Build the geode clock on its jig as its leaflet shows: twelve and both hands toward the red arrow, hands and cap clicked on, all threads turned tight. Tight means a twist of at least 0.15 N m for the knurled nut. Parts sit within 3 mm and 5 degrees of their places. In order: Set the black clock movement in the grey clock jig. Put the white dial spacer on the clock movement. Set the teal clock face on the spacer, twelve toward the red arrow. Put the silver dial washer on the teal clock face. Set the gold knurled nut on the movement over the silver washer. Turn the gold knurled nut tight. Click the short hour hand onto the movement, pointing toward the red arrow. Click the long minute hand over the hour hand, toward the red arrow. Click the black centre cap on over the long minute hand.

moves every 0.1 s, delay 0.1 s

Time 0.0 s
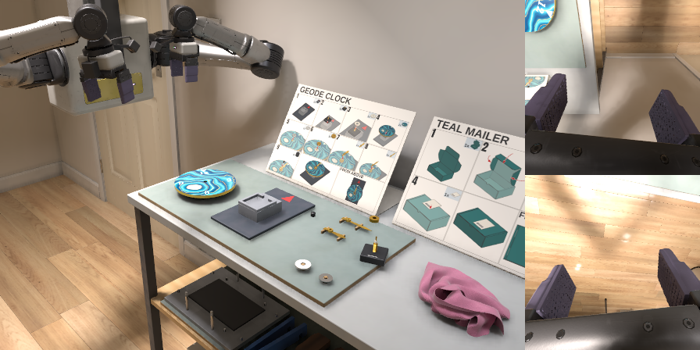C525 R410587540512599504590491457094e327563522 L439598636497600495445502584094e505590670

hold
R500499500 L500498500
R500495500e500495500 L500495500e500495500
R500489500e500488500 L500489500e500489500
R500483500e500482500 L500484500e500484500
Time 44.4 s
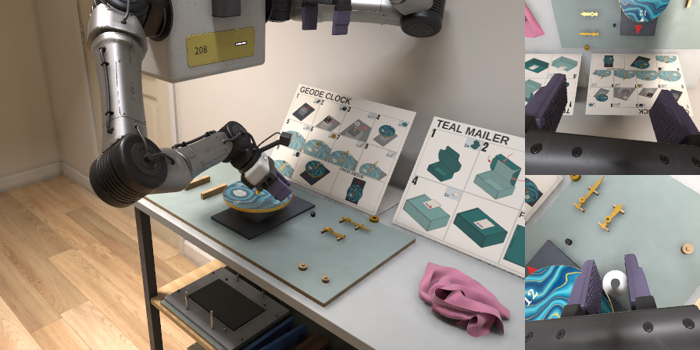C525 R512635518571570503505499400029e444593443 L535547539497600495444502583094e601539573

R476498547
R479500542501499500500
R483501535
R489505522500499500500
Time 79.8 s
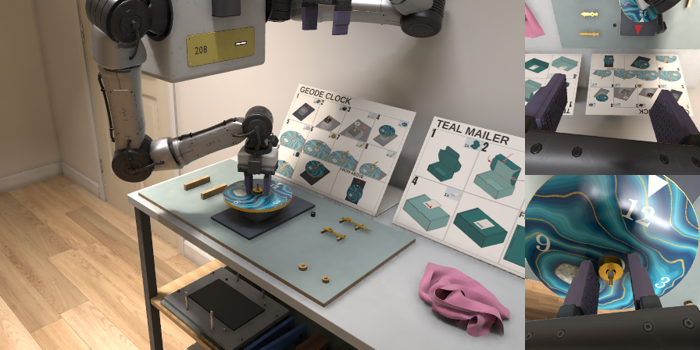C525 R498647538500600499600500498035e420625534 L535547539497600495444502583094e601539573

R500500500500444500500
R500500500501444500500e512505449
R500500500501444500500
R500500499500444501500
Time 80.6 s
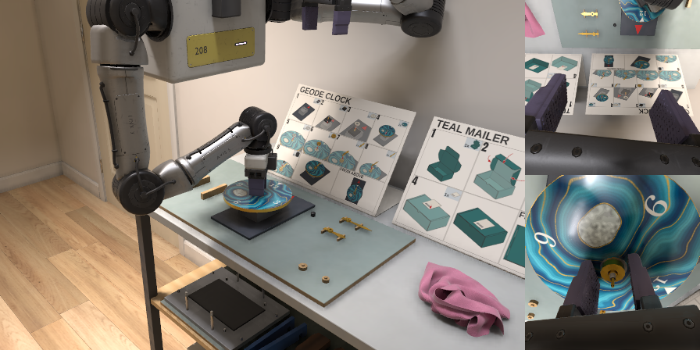C525 R498648538500600500492500600035e433625494 L535547539497600495444502583094e601539573

R501499500500444500500
R500500501501444501500
R500500500501444501500
R500500500500448500500
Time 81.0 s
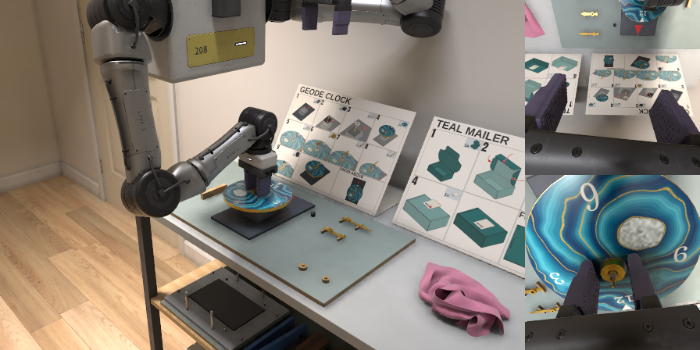C525 R498648538500600500421500562035e445619479 L535547539497600495444502583094e601539573

R500500500500453500500
R500500500501468500500
R500499500501486500500
hold
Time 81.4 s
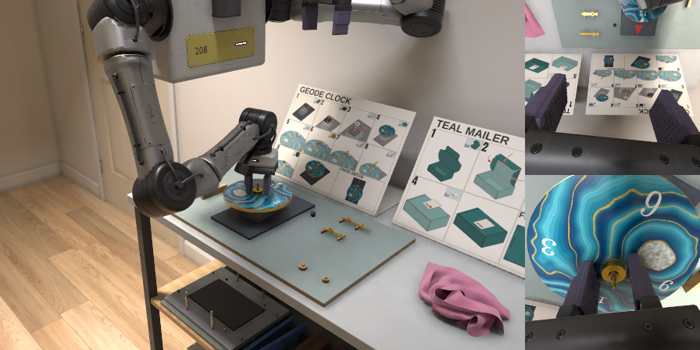C525 R498647538500600500402500518035e452614472 L536547539497600495444502583094e601539573

R500500501
R501500500500500500494
hold
hold
hold
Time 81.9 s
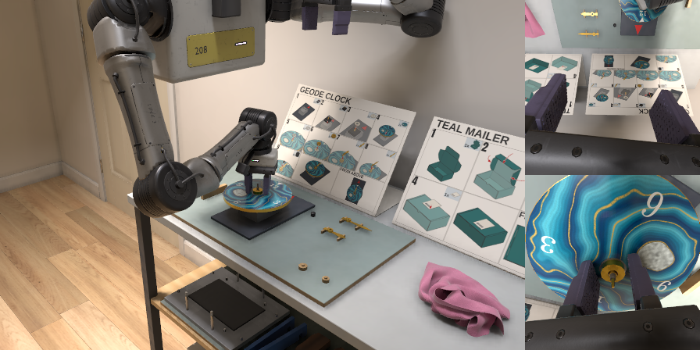C525 R498647538500600500402500518029e452614472 L535547539497600495444502583094e601539573

R500500500500500500494
hold
R500500500500500500494
hold
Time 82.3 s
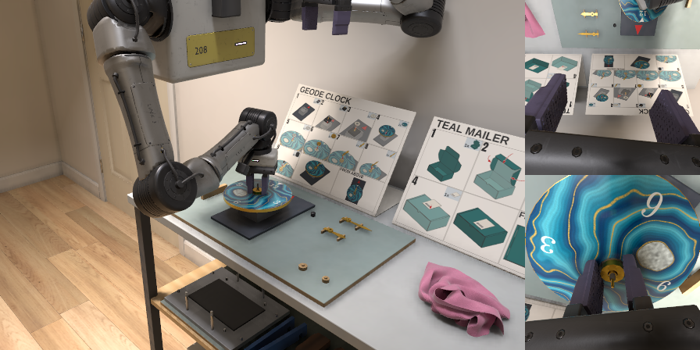C525 R498647538500600500402500518025e452614472 L535547539497600495444502583094e601539573

R500500500500501500494
R500500500500510500500
R500500500500524500500
R501500500500537500500
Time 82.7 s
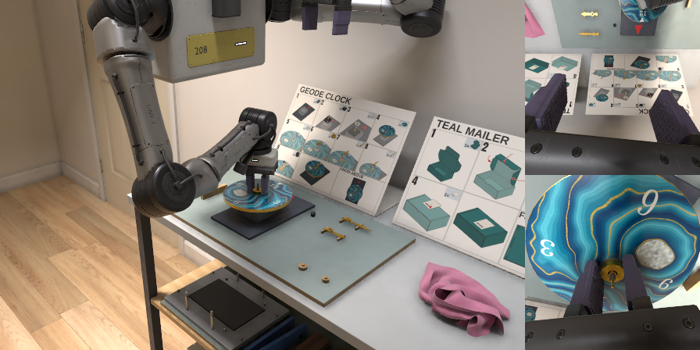C525 R498647538500600500406500534025e449616474 L535547539497600495444502583094e601539573

R501500500500545500500
R501500500500549500500
R501500500500550500500
R501500500500550500500
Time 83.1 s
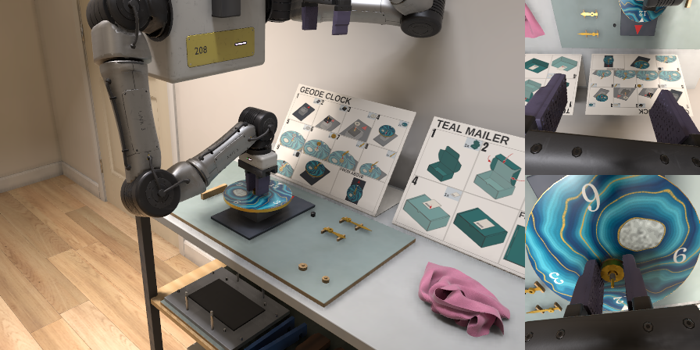C525 R498647538499600500450500586025e439622485 L535547539497600495444502583094e601539573

R501500500500550500500
R501500500500551499500
R501500499500551499500
R501500499500550500500e483506536
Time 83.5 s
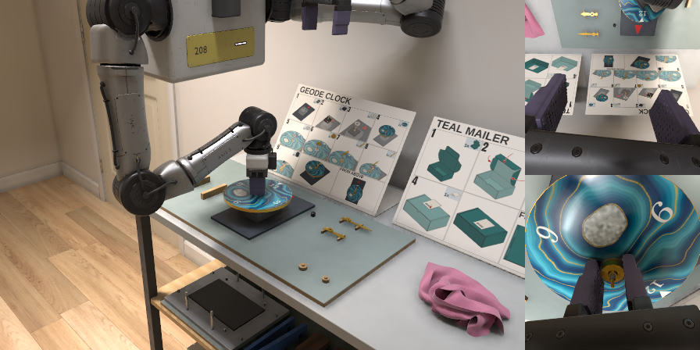C525 R498647538500600500521500598025e430627501 L535547539497600495444502583094e601539573

R501500499500550500500
R501501499500551500500
R501501499500551500500
R501501499500550499500e488498541
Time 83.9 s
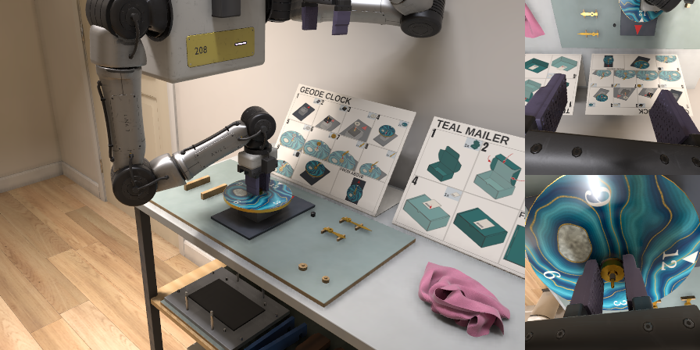C525 R498647538499600500582501557025e423628518 L535547539497600495444502583094e601539573

R501500498499549499500
R501500498499546500500
R501501498500541500500
R501501498500528499500
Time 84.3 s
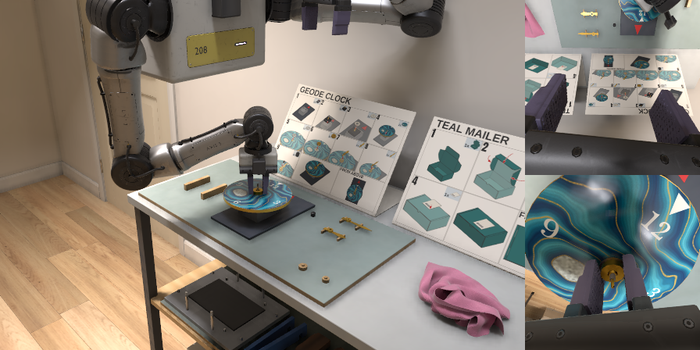C525 R498647538499600500600501493025e420625536 L535547539497600496444502583094e601539573

R500501498499513500500
hold
hold
R500500499500500500500
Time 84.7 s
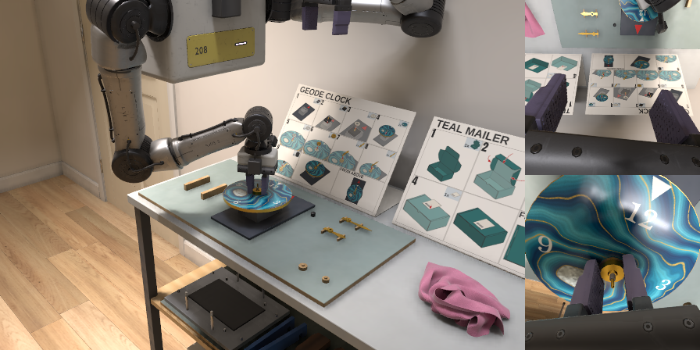C525 R498648538499600500598501480025e420624539 L535547539497600495444502583094e601539573

hold
hold
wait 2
R500500499500500500500
hold
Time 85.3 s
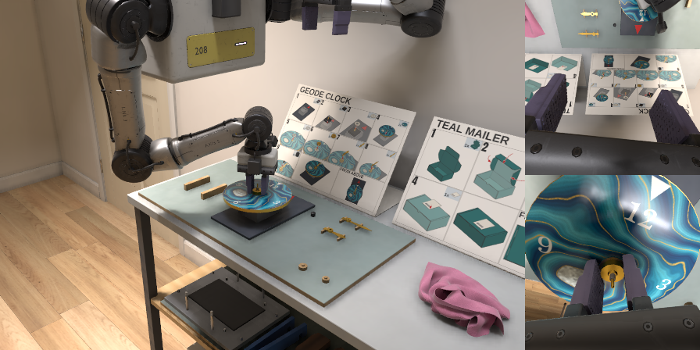C525 R498648538499600500598501479025e420624540 L535547539497600495444502583094e601539573

hold
hold
R500500499500499500510
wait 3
R500500500
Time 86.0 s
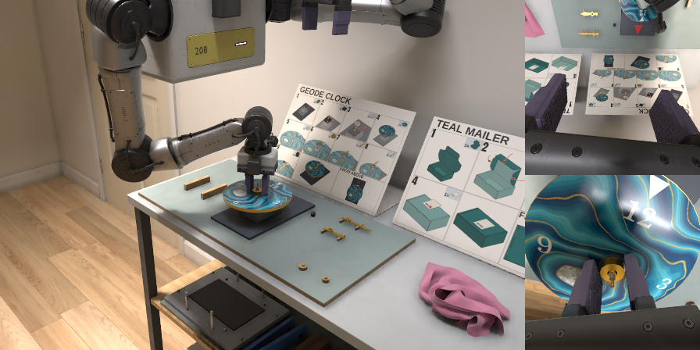C525 R498648538499600500598501478035e420624540 L535547539497600495444502583094e601539573

hold
R500500501500493500500
R501500500499478499500
R502500500500464499500
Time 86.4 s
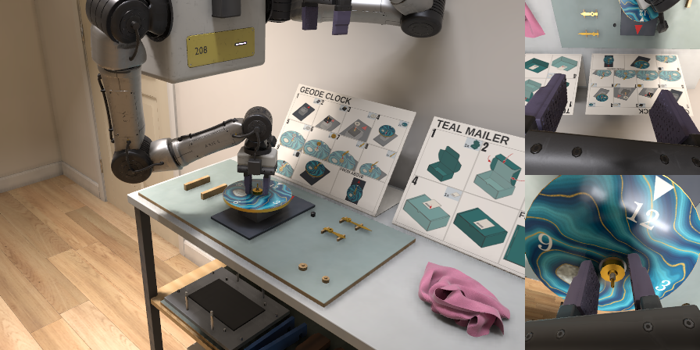C525 R498648538500600500600500493035e420625536 L535547539497600495444502583094e601539573

R501500499500455500500e507508458
R500500500500450501500
R500500500500448500500
R500500500501448500500
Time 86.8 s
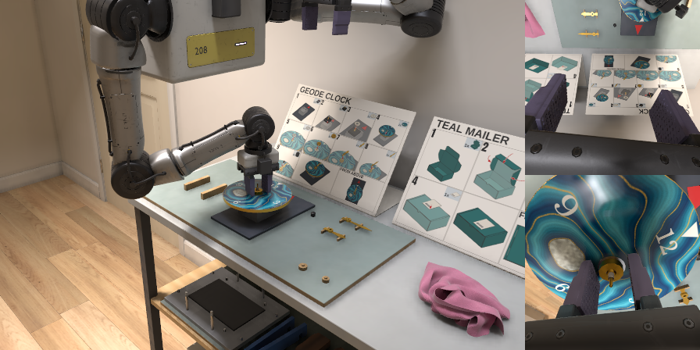C525 R498648538500600499580500559035e423628518 L535547539497600495444502583094e601539573

R500500500500448500500e516499453
R500500500500447501500
R500500500500448501500
R500500500501448500500
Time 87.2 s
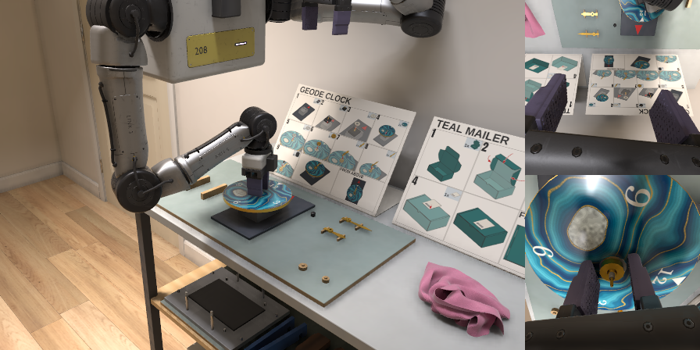C525 R498648538500600499516501599035e431627499 L536547539497600495444502583094e601539573

R500500500501448500500
R500500500500447500500
R500500500500448500500
R500500500500448501500
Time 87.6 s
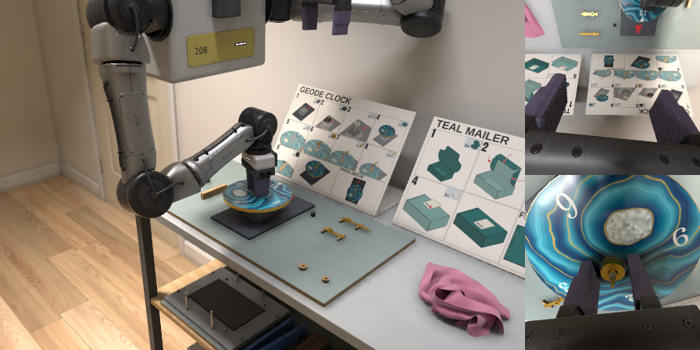C525 R498648538500600499442501582035e440622484 L535547539497600495444502583094e601539573

R500500500500448501500
R501499500501448500500
R500499500501448500500
R500500500500449500500
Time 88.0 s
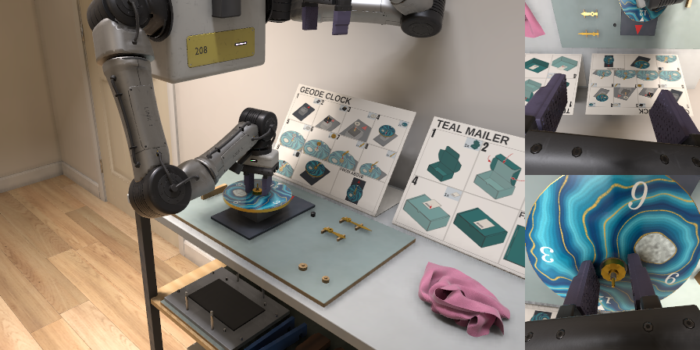C525 R498648538500600500402500518035e451614472 L535547539497600495444502583094e601539573

R500500501500455500500
R500500500500465501500
R500500500500480501500
R500500500
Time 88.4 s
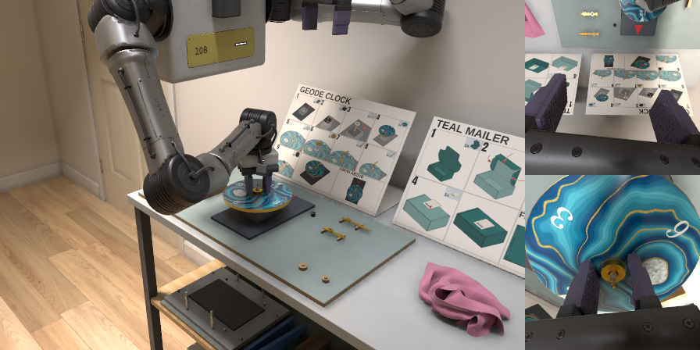C525 R498648538500600499406499467035e460608466 L535547539497600495444502583094e601539573

hold
hold
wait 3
R500501500
hold
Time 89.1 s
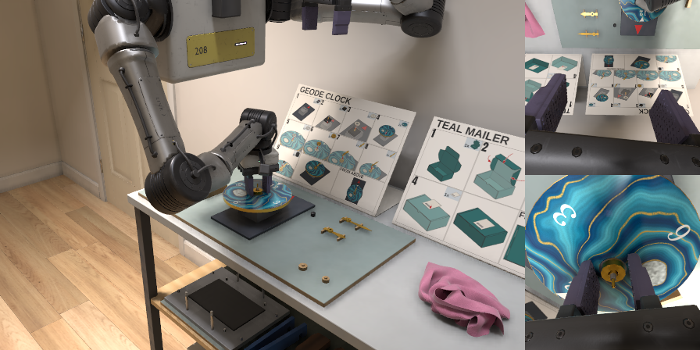C525 R498648538499600499406499467035e459608466 L535547539497600495444502583094e601539573

hold
R500500500500500500494
hold
hold
R500500500500500500494
